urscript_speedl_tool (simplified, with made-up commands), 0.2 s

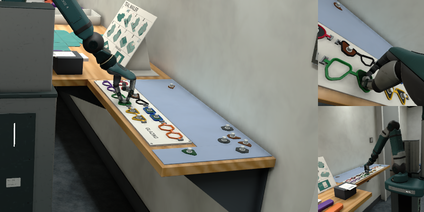R -59 625 1851, 7 100 1, 99 -7 10, 3, tips 15 33 125, 16 59 126, 7 44 64. Base. Camera 653, 4 33 94, 99 -11 0

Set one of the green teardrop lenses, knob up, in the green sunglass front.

speedl(in_tool([0.000, 0.000, 0.000, 0.00, 0.00, 0.00]), a=5)
rq_move(231)
set_thumb([-0.001, -0.025, 0.000])
set_index([-0.005, 0.024, 0.000])
set_middle([0.000, 0.000, 0.000])
set_base([0.000, 0.000, 0.00])
